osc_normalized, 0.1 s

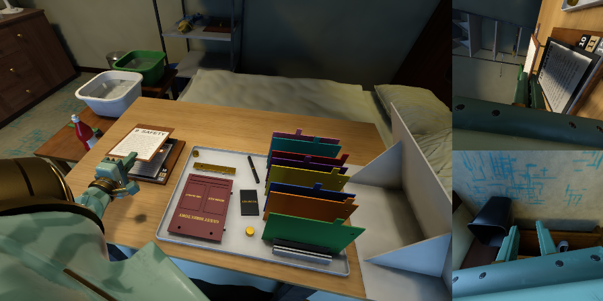R 23 -442 456, 10 -41 -91, 79 59 -18, 30. L 289 547 884, 87 46 -15, -14 -7 -99, 2. Base. Head 39 46. Camera 134 51 1361, 54 44 -72, 63 -78 0

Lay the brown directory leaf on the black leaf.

[0.000, 0.000, 0.000, 0.000, 0.000, 0.000, 0.46, -0.001, 0.003, -0.034, 0.000, 0.000, 0.000, 1.00, 0.000, 0.000, 0.000, 0.000, 0.000]
